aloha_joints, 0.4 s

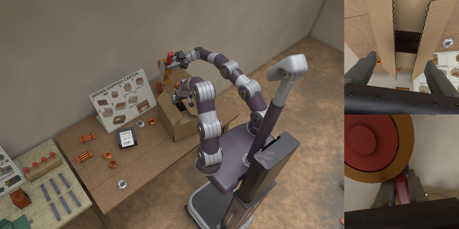R joints 2 55 13 42 -89 -83 51, 651 18 456, 15 99 -2, -93 13 -33, 26. L joints -20 17 10 108 -2 24 4, 484 37 303, 35 -12 -93, 31 95 -1, 94. Torso joints 776. Base. Camera -338 701 1494, 50 -36 -78, -59 -80 -1
[-0.356, 0.302, 0.168, 1.879, -0.030, 0.415, 0.064, 1.00, 0.030, 0.952, 0.229, 0.727, -1.551, -1.452, 0.895, 0.28, 0.776, 0.000, 0.000, 0.000]

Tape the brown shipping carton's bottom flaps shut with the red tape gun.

[-0.365, 0.304, 0.167, 1.875, -0.041, 0.418, 0.081, 1.00, 0.037, 0.951, 0.230, 0.727, -1.548, -1.459, 0.889, 0.16, 0.776, 0.000, 0.024, -0.033]
